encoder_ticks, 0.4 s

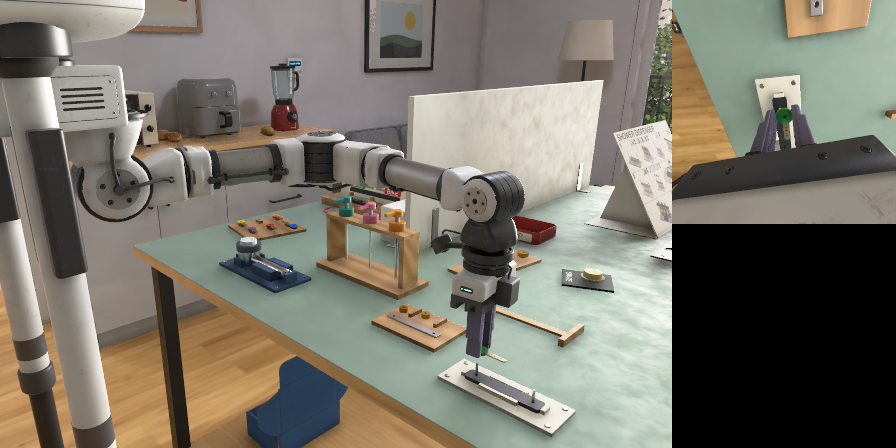R joints 10 91 91 87 89 89 165, 574 -460 911, 0 1 -100, 99 13 0, 22. Torso joints 653. Base. Camera -53 -832 1317, 65 70 -30, 73 -68 -1
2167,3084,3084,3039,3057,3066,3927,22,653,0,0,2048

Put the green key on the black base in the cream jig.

2167,3081,3087,3044,3060,3062,3927,0,653,0,0,2048
